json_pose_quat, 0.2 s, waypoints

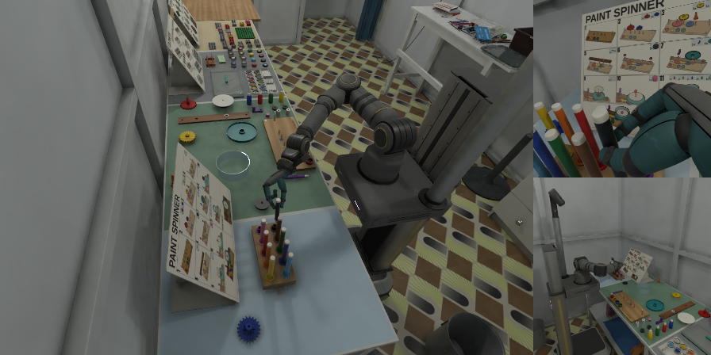R 459 107 155, -1 85 -53, 100 2 1, 3, tips 14 28 104, 13 50 106, 6 38 55. Base. Camera 631 604 858, -17 -65 -74, -98 20 5
{"arm": {"position": [0.459, 0.107, 0.155], "rotation": [0.343, -0.610, -0.627, -0.342], "gripper": 0.003, "thumb": [0.014, 0.028, 0.104], "index": [0.013, 0.050, 0.106], "middle": [0.006, 0.038, 0.055]}, "base": [0.000, 0.000, 0.000]}

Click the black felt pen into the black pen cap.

{"arm": {"position": [0.459, 0.108, 0.144], "rotation": [0.337, -0.600, -0.631, -0.360], "gripper": 0.000, "thumb": [0.014, 0.033, 0.103], "index": [0.014, 0.044, 0.104]}}
